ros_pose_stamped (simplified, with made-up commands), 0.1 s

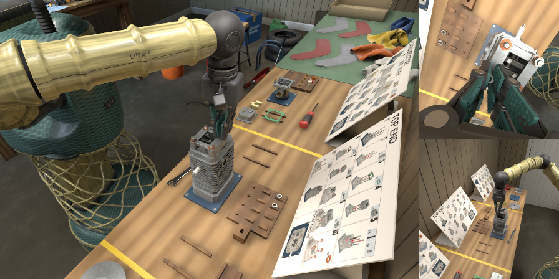R 723 -190 238, 0 0 -100, -100 7 0, 7. Base. Camera 877 -678 655, -27 70 -66, 94 33 -4
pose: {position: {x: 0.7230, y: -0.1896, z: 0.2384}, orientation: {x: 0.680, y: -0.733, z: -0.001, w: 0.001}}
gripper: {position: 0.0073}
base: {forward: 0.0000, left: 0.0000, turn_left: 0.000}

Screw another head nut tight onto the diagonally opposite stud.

pose: {position: {x: 0.7227, y: -0.1892, z: 0.2383}, orientation: {x: 0.491, y: -0.871, z: -0.001, w: 0.000}}
gripper: {position: 0.0075}
base: {forward: -0.0001, left: 0.0000, turn_left: 0.000}
